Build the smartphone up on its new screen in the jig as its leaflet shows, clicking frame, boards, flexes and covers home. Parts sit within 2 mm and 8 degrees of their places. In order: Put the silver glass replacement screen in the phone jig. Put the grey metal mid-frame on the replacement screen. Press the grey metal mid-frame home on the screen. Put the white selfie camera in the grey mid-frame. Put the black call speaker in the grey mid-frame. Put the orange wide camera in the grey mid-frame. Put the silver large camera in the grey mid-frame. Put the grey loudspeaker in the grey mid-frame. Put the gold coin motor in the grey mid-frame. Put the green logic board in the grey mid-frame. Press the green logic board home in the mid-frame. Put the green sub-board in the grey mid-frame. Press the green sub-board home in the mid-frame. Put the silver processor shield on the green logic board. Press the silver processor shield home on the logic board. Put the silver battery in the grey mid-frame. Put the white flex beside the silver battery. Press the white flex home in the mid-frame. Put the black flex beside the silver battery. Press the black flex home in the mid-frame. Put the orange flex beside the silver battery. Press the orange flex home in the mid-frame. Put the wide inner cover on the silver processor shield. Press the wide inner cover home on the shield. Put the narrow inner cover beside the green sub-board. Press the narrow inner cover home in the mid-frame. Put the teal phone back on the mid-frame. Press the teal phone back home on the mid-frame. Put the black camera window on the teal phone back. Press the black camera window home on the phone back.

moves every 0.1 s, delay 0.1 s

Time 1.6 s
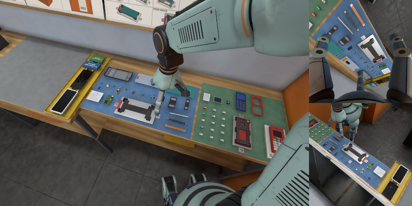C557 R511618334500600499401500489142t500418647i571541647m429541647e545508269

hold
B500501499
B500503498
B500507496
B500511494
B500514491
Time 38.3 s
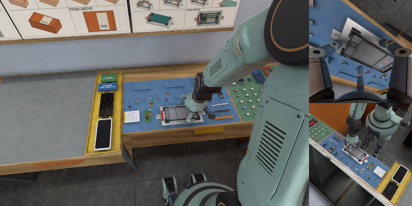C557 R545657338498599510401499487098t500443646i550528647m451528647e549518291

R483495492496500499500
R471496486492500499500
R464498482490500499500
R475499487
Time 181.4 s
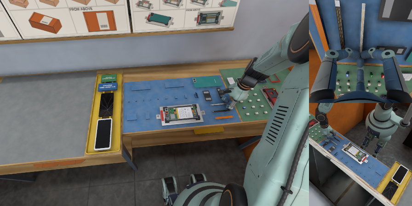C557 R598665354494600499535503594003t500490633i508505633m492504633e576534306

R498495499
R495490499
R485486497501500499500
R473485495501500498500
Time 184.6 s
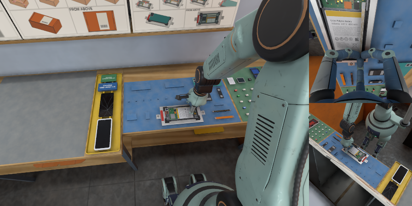C557 R549660346501600506537494593005t500489632i509505633m491504633e550522297

hold
hold
hold
R499500500
R498500500
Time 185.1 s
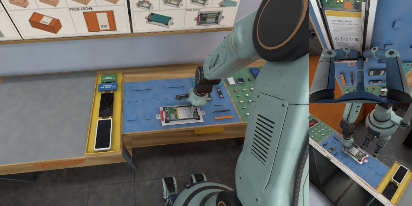C557 R549660346501600506537494593015t500485632i513508633m486507633e550522297

R498500500
R498500500
R499499500
hold
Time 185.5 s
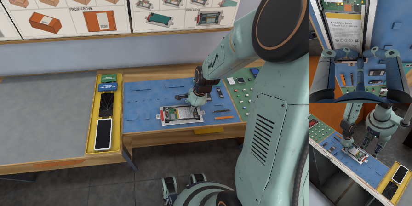C557 R548660346501600506537494593015t500485632i514508633m486507633e550522297

R500499500
hold
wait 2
R500498500
R500496500
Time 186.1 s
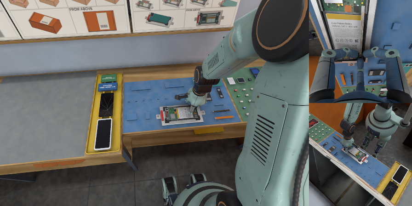C557 R548660346501600506537494593015t500485632i514508633m486507633e550522297

R500493499
R500492499
R500495500
hold
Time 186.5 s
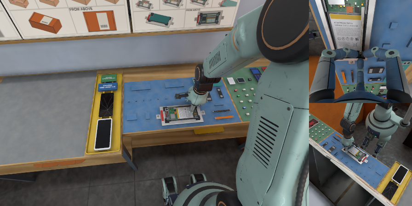C557 R548657346501600506537494593015t500485632i514508633m486507633e550521295

hold
hold
R492500499499501503500
R483500499497501507500
R472501498495501511500
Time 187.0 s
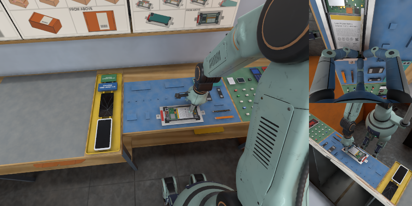C557 R547657346499600505538495593015t500485632i514508633m486507633e550521295

R467502498494502512500
R475505498496502509500
R487507499498501506500
R495507500499500503500
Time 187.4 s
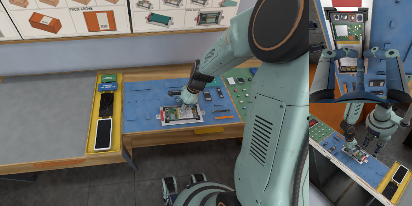C557 R535658345485599499540507591015t500485632i514508633m486507633e549523297

R499506500
R500506500
R500506500
R499507500m499501502
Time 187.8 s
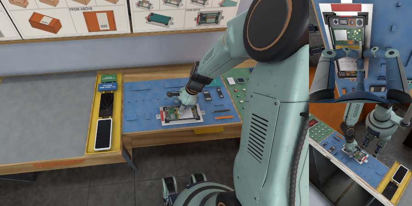C557 R534660345483599498540509591014t500485632i514508633m487507632e548524300

R499507499
Rm498502504
R499505499m498503504
R499501499499500501500m498503505
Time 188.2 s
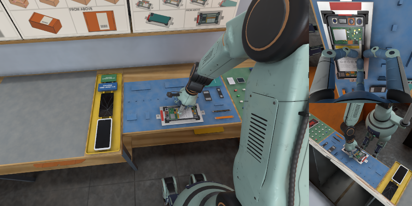C557 R534661345483599498540508591014t500485632i514508632m488506630e548525300

R499496499i499500501
R499491500
R499489500m498502503
R500492500m500500499
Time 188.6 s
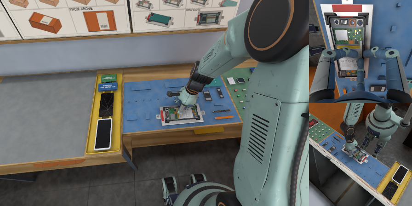C557 R534659344483598498540509591015t500485632i513508633m486509634e549523298

Rm501499498
hold
hold
R507500500t500498500i502501499m498500499
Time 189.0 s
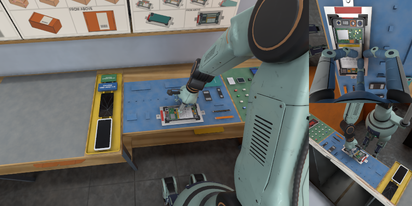C557 R534657344483598497540509591015t500485632i513508633m487508633e549522297

R516500500500500499500
R529500500500500498500i502501500
R540500500500500497500
R546500499500500497500
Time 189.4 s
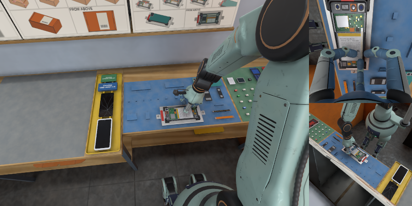C557 R543657345484599498540509591018t500483632i515509632m485508632e551522297

R548500499501500497500
R549500500501500497500
R549500500500500497500
R550500500500500497500
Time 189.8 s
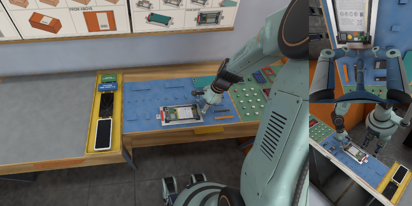C557 R564657345487599499540506591019t500483632i515509633m485508632e559522297

R549500499500500497500
R549500499500500497500
R548501500500500496500
R544501500
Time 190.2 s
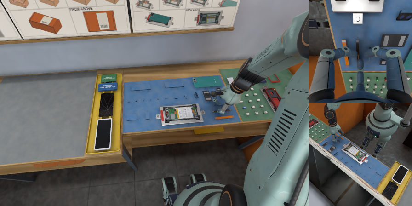C557 R585657344491600499540505591019t500483632i515509633m485508632e568524297

R536502499500500497500
R523504500
R512506500500500498500
hold
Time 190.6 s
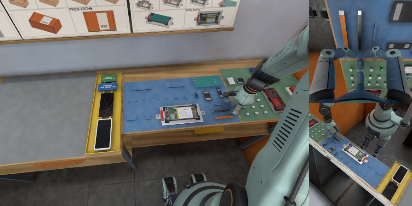C557 R598658344494600499540504591019t500483632i515509633m485508632e575526298

hold
hold
R499504500
R499508500
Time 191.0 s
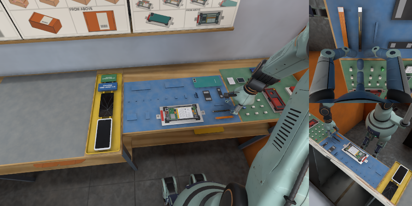C557 R599659344495600499540503591019t500483632i515509633m485508632e575527299

R498510499
R498510499
R499508499
R499506500
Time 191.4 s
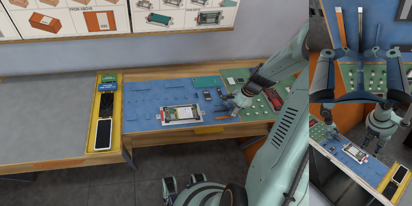C557 R598662344495600499540504591019t500483632i515509633m485508632e576529301

R500505500
R500503500
hold
hold
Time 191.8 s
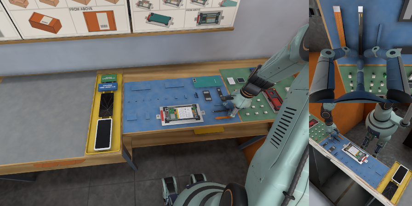C557 R598665344495600499540504591019t500483632i515509633m485508632e576530302

R500501500t500505500i496497500m504498500
hold
Rt500505500i495497500m504498500
Rt500504500i496498500m504498500
Rt500500499i498499499m502499499
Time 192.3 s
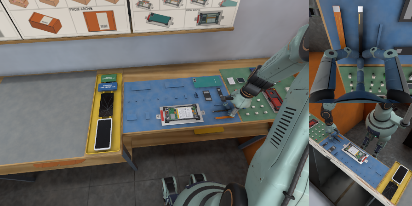C557 R598665344495600499540503591009t500488632i511506633m488506632e576530302

Rt500501499i497498498m503498498
Rt500502499i497498498m503498498
hold
hold
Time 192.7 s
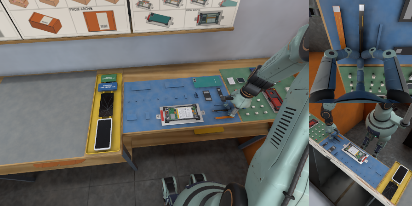C557 R598665344495600499540503591006t500489632i510505632m490505632e576530302

hold
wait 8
R499495500
R496490500
R485486500500500499500
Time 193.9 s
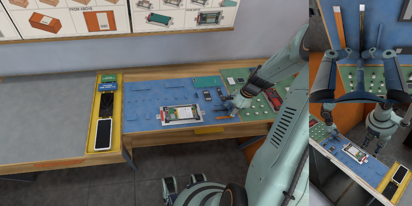C557 R598664344494600499540503591006t500489632i510505633m490505632e576530301

R473484500500500498500
R460488500500500498500
R452494500500500498500
R448498500500500498500
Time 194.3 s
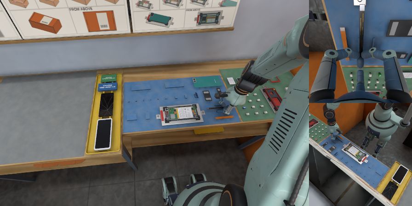C557 R590659344497600499540502591006t500489632i510505633m490505632e569524298

R448500501500500498500
R449501501500499498500
R452501500
R465502500501500499500
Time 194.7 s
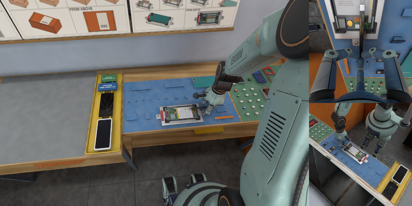C557 R565658344501600499540501592006t500489632i510505633m490505632e557522297

R478503500
R490502500500500500500
R497501500
hold
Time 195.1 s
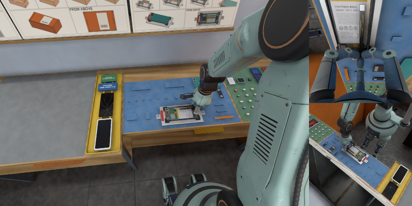C557 R555659344503600500540499592006t500489632i510505633m490505632e552522297

hold
R491500499
R482501498t500502498m502500499
R485502498500500501500
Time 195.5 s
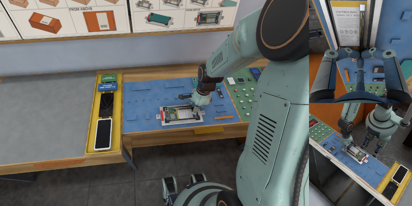C557 R553659344503600500540499592006t500489632i510505633m490505632e551522297

R493503499
R499503500
R500503500
hold
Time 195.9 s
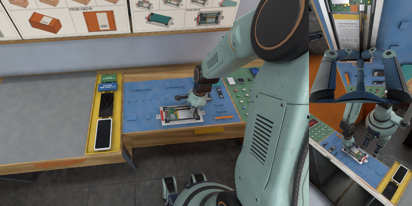C557 R549660343502600500540500592006t500489632i510506633m490506632e550523298

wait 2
Rt500501499i499499499
Rt500499500i499500500m500499500
R500501500t500498500i502501500m498501500
Rt500495500i504502500m496502500
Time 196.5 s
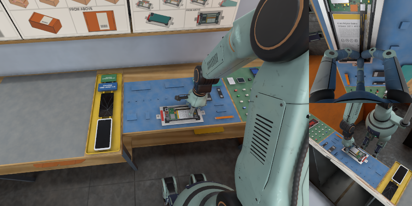C557 R549660343502600500540500592006t500489632i510505633m490506632e550523298

Rt500495500i505503500m496503500
hold
Ri503502500
hold
